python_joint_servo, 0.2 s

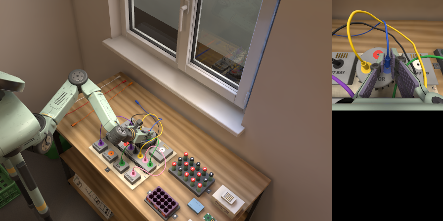R joints -27 103 97 131 135 92 -109, 706 -222 882, 79 0 -61, 1 -100 0, 12. Torso joints 617. Base. Camera -35 -1012 2170, 52 47 -71, 70 -71 4
arm.servo_j([-0.468, 1.797, 1.686, 2.290, 2.358, 1.605, -1.901])
arm.gripper.move(0.012)
torso.move(0.617)
base.move(0.000, 0.000, 0.000)

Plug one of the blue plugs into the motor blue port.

arm.servo_j([-0.464, 1.794, 1.684, 2.306, 2.347, 1.619, -1.910])
arm.gripper.move(0.010)
